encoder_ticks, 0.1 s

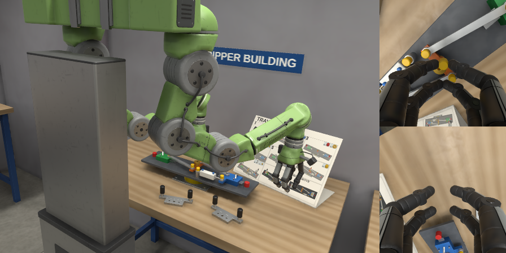R joints 30 -17 68 61 122 146 -68, 429 -399 1009, 0 0 -100, -94 34 0, 23, tips 19 -19 147, 18 19 147, -18 19 147, -18 -19 146. L joints -21 8 36 66 124 142 12, 516 32 977, 0 1 -100, 69 73 1, 11, tips 19 14 146, 18 -13 146, -18 -5 146, -18 6 146. Torso joints 836. Base. Camera -572 -625 1534, 80 51 -32, 55 -83 4
2391,1854,2820,2739,3436,3705,1272,23,19,-19,147,18,19,147,-18,19,147,-18,-19,146,1809,2138,2458,2798,3456,3668,2180,11,19,14,146,18,-13,146,-18,-5,146,-18,6,146,836,0,0,2048

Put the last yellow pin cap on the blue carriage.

2392,1854,2820,2739,3437,3705,1271,23,19,-19,147,18,19,147,-18,19,147,-18,-19,146,1744,2229,2384,2765,3489,3630,2326,0,19,8,144,18,-4,143,-18,4,142,-18,-2,142,836,0,0,2048
